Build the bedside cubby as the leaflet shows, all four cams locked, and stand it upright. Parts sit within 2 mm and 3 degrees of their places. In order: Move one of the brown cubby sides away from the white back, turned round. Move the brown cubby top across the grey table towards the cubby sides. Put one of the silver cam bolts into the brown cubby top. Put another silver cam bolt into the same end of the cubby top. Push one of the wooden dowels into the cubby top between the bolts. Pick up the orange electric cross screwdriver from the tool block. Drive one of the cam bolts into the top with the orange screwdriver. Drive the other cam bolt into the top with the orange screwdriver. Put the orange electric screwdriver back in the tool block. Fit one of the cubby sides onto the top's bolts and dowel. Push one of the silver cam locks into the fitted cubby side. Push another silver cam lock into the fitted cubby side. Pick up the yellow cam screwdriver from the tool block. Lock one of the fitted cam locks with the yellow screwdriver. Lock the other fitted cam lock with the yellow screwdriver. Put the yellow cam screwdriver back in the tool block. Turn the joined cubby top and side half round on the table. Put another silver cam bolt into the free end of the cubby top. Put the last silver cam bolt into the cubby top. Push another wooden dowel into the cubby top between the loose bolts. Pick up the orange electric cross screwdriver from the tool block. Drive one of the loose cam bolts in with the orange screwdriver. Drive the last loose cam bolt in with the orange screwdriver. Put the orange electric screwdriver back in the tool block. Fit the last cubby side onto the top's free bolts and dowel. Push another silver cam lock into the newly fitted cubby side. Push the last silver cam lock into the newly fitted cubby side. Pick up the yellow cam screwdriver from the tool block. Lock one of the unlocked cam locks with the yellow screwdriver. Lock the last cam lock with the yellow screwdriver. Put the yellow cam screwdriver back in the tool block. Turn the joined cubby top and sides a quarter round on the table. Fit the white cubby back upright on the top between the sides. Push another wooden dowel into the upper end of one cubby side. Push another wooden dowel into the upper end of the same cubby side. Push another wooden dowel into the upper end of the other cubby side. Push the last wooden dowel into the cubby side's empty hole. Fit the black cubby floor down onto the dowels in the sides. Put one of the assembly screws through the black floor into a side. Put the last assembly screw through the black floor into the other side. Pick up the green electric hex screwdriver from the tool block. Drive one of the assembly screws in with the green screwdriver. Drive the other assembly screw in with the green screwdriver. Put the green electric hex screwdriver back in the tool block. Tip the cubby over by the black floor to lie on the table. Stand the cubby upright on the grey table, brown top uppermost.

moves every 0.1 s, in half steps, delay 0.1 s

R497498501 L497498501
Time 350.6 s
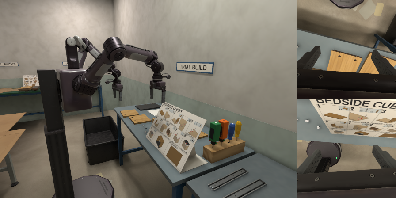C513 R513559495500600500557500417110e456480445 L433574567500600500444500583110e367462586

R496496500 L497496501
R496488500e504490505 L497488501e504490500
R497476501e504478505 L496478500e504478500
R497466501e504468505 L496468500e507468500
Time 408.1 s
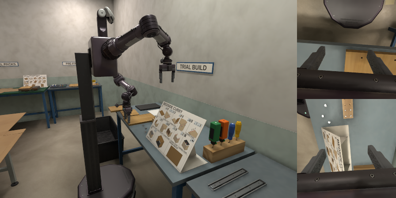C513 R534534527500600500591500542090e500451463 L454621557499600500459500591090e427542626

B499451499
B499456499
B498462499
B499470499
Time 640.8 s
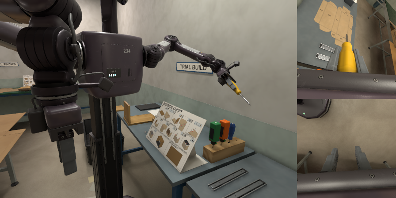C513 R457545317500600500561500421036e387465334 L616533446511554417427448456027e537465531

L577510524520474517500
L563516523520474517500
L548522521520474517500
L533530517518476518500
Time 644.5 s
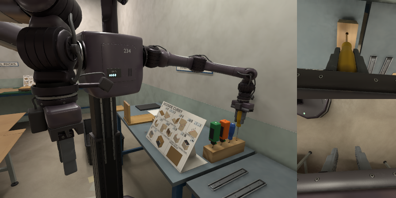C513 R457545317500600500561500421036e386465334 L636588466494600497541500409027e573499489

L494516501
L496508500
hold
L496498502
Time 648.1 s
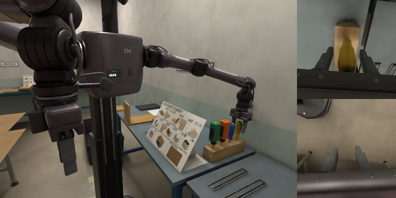C513 R457545317500600500561500421036e386465334 L636599466494600497541500409056e573503485

L496428500
L496436500
L494450501e501472506
L494468501
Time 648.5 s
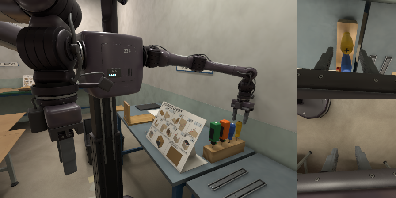C513 R457545317500600500561500421036e386465334 L636584466494600497541500409056e573497491

hold
L496496502
hold
hold
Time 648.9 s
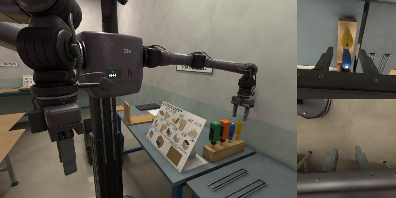C513 R457545317500600500561500421036e386465334 L636580466494600497541500409056e573495492

hold
B499500501
B493499509
B482496523
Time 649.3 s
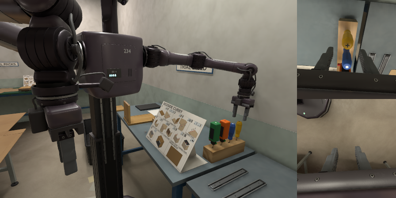C513 R458545317500600500562500421036e386465334 L636580467494600497541500409056e573495492

L494496505 B470492539
B459489552
B452487562
B448486566
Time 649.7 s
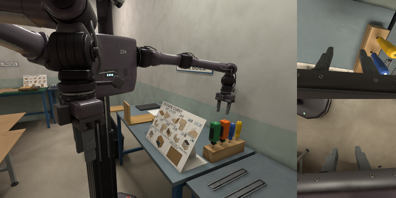C513 R463545328500600500572500430036e388465336 L620580500494600497553501415056e557494514

B448486566
B452487563
B459489555
B468491543
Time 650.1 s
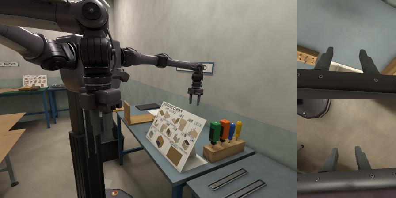C513 R467544348500600500584500446036e394465340 L586580547495600495569500427056e523494547

B479494528
B490498512
B493501509
B484504520
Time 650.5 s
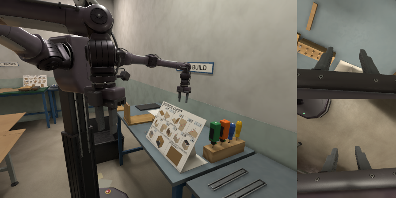C513 R467545354500600500588500452036e396465342 L572580562496600495574500433056e505495560

B470506538
B458507552
B450507561
B446507566
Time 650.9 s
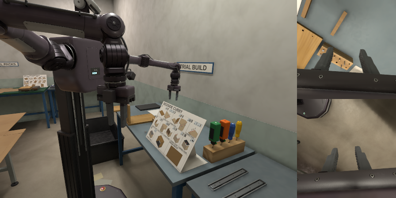C513 R472545371500600500593500464036e399465349 L549580591496600495582501442056e485494578

B446508567
B449507563
B456506555
B466505544
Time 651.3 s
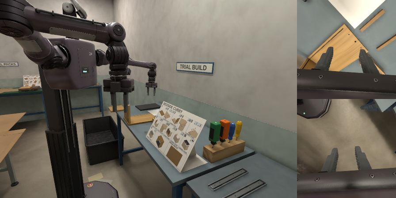C513 R469544401500600500598500483036e405465364 L502580631497600493592500460056e443494605

B477504530
B489502514
hold
hold
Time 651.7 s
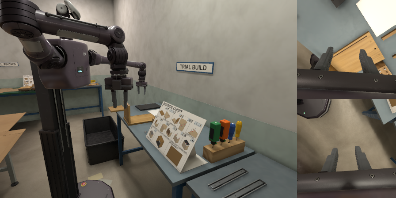C513 R467544411500600500600500490036e407465371 L482580643498600493594500467056e421495615

hold
hold
hold
hold
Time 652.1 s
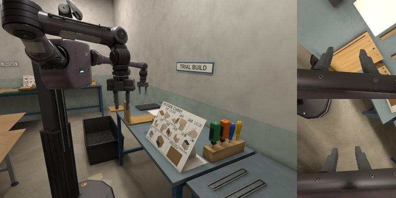C513 R469545410500600500600500490036e407465371 L484580642497600494594500467056e421495615

hold
hold
hold
L495498490500508500488
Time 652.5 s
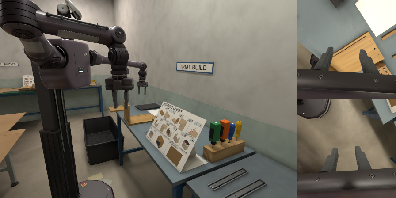C513 R468545410500600500600500490036e406465371 L483580643498600493594500467056e421495615

L487496484501518498500
L479496475501526498500
L477498468501532498500
L478498466500536500500
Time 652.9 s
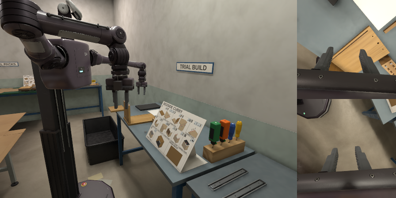C513 R468545410500600500600500490036e406465371 L481580639498600494588499453050e417494617

L479498465498538499500
L481498465499538497500
L478498466501536498500
L478498466501536498500
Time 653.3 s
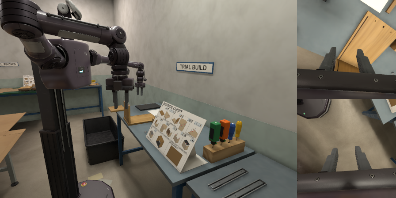C513 R468545410500600500600500490036e407465371 L477580632497600495571499430044e410492619

L478498466498536499500
L478498466498536499500
L481498465501538498500
L480498467501536498500
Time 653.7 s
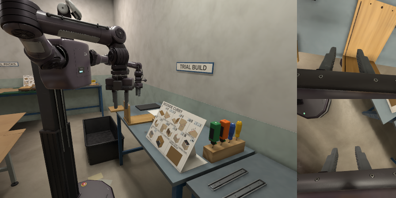C513 R468545410500600500600500490036e407465371 L472580625497600496549498413044e405491621

L478498466500536500500
L478498466500536500500
L480498467499536497500
L480498467499536497500
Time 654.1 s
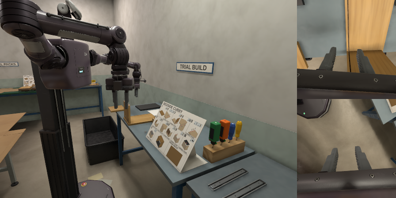C513 R468545410500600500600500490036e407465371 L468580618496600497522498402044e401490621

L481498465501538498500
L480498467501538498500
L478498466498536499500
L478498466498536499500
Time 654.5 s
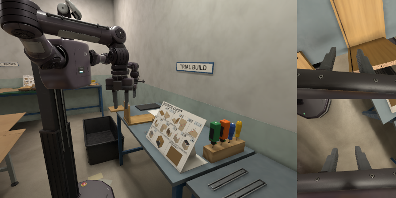C513 R468545410500600500600500490036e407465371 L464580611497600498493498400044e397489622

L480498467501536498500
L480498467501536498500
L480498467501536498500
L480498467500536500500
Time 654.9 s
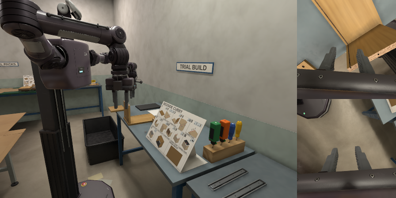C513 R468545410500600500600500490036e407465371 L460580604498600499466498406044e395488622

L480498467498536499500
L480498467499536497500
L478498466501536498500
L478498466501536498500
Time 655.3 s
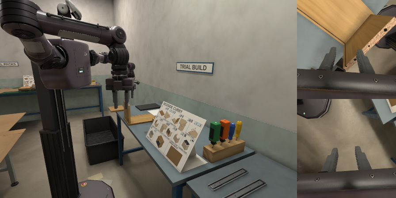C513 R468545410500600500600500490036e407465371 L456580596498600499441499419044e393487622

Re504500501 L480498467500538500500e500508500
L480500467500538500500
L484500469499536497500
L482506474499536497500
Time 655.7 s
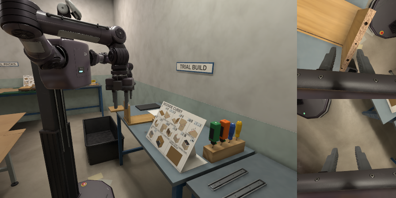C513 R468545410500600500600500490036e407465371 L452580589499600500420499440044e392488623

L486510480501536498500
L490514486500528500500
L496514494500520500500
L498508499500510500500
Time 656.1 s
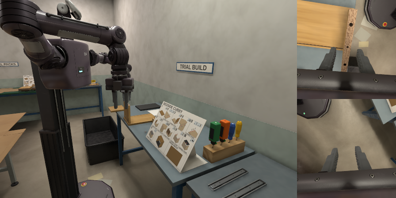C513 R468545410500600500600500490036e407465371 L450583585500600500408500460044e392488623

hold
hold
hold
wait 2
L499500502
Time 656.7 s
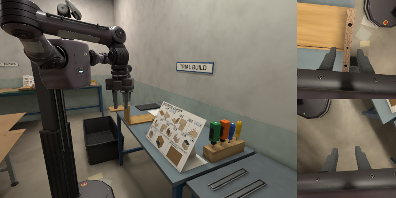C513 R468545410500600500600500490036e407465371 L450583585500600500407500463044e392488623

hold
hold
hold
L495510496
L493524495
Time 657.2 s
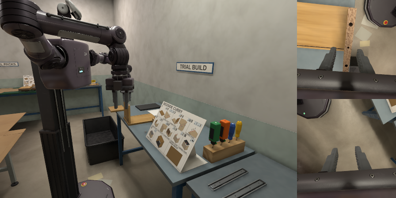C513 R468545410500600500600500490036e407465371 L450584586500600500407500463044e392488623

L495540496
L496552499
L496558499
L498556499
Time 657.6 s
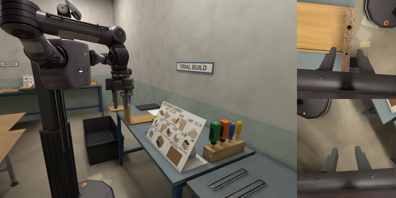C513 R468545410500600500600500490036e407465371 L450592585500600500407500463044e395489622

L498544499
L498532499
L498516499
hold
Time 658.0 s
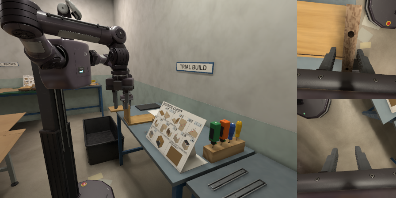C513 R468545410500600500600500490036e407465371 L450603585500600500407500463044e400492622

hold
L496498499501500498460
L498498499501500498460
L498498499500500500460
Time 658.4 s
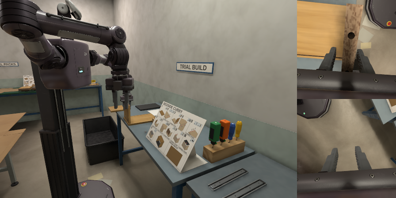C513 R468545410500600500600500490036e407465371 L450603585500600500407500463044e400492622

L498498499500500500460
hold
hold
hold
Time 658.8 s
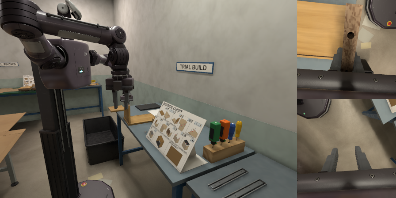C513 R468545410500600500600500490036e407465371 L450603585500600500407500463016e400492622

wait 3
L498484499
L498472499
R496498499 L501462498
L503460499
L501466498
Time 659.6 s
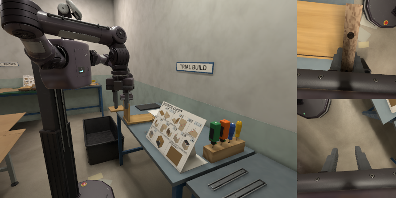C513 R468545411500600500600500490036e407465371 L449600585497600499407497463016e399491622

hold
hold
hold
hold
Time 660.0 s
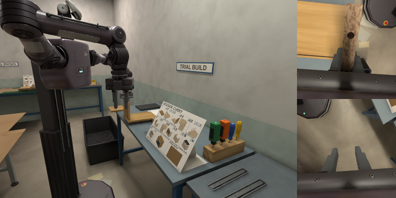C513 R468545410500600500600500490036e407465371 L449596585498600499407498463016e397490622

L500492500503500492500
L501490496503498491500
L503490491506492489500
L508492484506482489500
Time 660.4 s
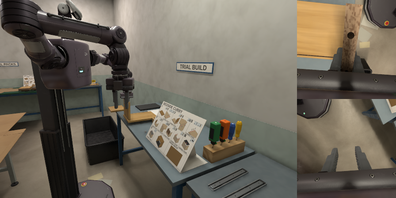C513 R468545411500600500600500490036e407465371 L450596585499600500407499462016e397490622

L515492476503472491500
L518492473500468494500
L521492471500468494500
L522492474503466492500
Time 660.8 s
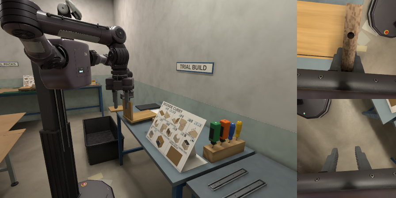C513 R468545410500600500600500490036e407465371 L453596580501600501419501441016e402492621

L523492477503466492500
L525492479502466494500
L526492482504466495500
L531492484505466493500e542506483
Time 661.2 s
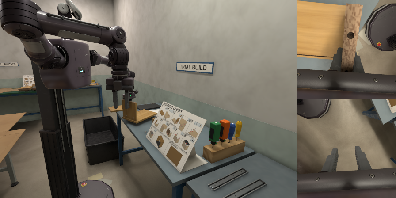C513 R468545410500600500600500490036e407465371 L458596576501600501436502423016e407495620

L531492484504468495500e542504483
L533490486504466495500e538508484
L531492492506466496500e533514484
L533492497506466496500e534512483
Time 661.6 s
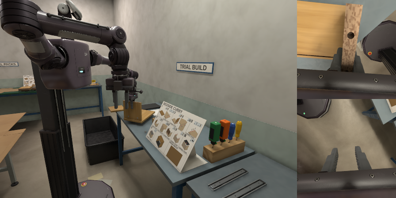C513 R468545410500600500600500490036e406465371 L465596572501600502459502409016e415496617

L532492499506466496500
L536492500506466496500
L536492500505466498500
L535492504505466498500
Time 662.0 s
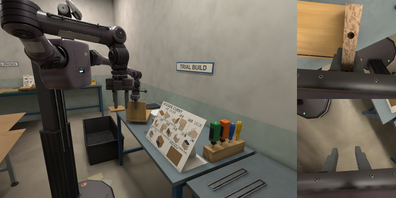C513 R468545411500600500600500490036e406465371 L473596572501600502486502401016e421498615

L533492508507466498500
L533492514507466498500
L534492517506464500500
L534492517506464500500
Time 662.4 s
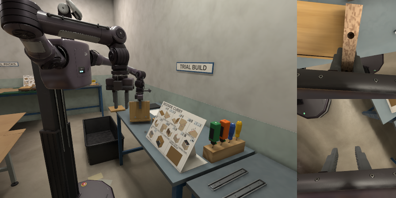C513 R468545410500600500600500490036e406465371 L482596574500600502514502401016e425500612

L534490519506466500500
L534490523507466498500
L530492528506466500500
L528492529506466502500
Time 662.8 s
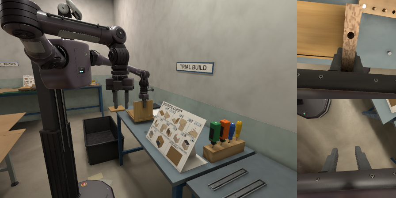C513 R468545410500600500600500490036e406465371 L490596578500600503542502409016e429501609

L527492531506464502500
L519492524506472502500
hold
hold
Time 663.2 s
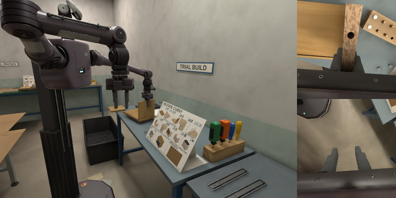C513 R468545411500600500600500490036e406465371 L497596585499600502564502423016e432502607

L494490498505500504500
hold
L496492499504500506500
hold
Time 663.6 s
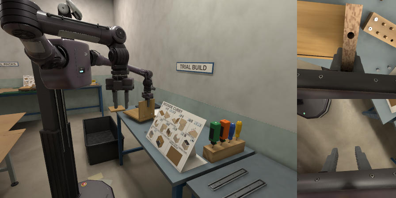C513 R468545410500600500600500490036e406465371 L497596585499600502565502424016e432502607

hold
hold
hold
hold
L507492515505484504500
